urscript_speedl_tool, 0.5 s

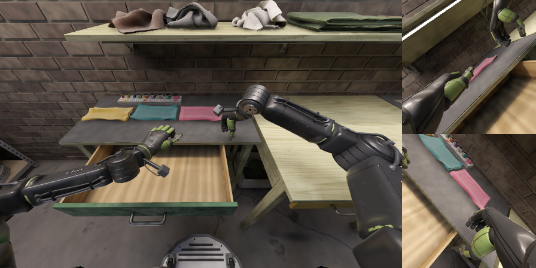R 114 406 408, 2 99 -11, -26 11 96, 44, tips 15 17 124, 21 76 125, 4 77 125, -12 76 121, -27 79 109. L -134 434 368, 15 86 49, -28 51 -81, 0, tips 64 -95 79, 23 -80 105, 5 -85 111, -13 -78 105, -32 -68 91. Base. Head 0 45. Camera 1279, 0 71 71, 100 0 0

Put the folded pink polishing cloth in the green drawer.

speedl(in_tool([-0.010, 0.086, -0.005, -0.18, 0.01, 0.00]), a=5) # right
rq_move(157) # right
set_thumb([0.000, 0.004, 0.000]) # right
set_index([0.000, -0.005, 0.000]) # right
set_middle([0.000, -0.006, 0.000]) # right
set_ring([0.000, -0.002, 0.000]) # right
set_little([0.000, -0.004, 0.000]) # right
speedl(in_tool([-0.010, -0.123, 0.037, -0.34, -0.01, -0.02]), a=5) # left
rq_move(255) # left
set_thumb([0.000, 0.000, 0.000]) # left
set_index([0.000, 0.000, 0.000]) # left
set_middle([0.000, 0.000, 0.000]) # left
set_ring([0.000, 0.000, 0.000]) # left
set_little([0.000, 0.000, 0.000]) # left
set_base([0.000, 0.000, 0.000])
set_head([0.00, 0.00])
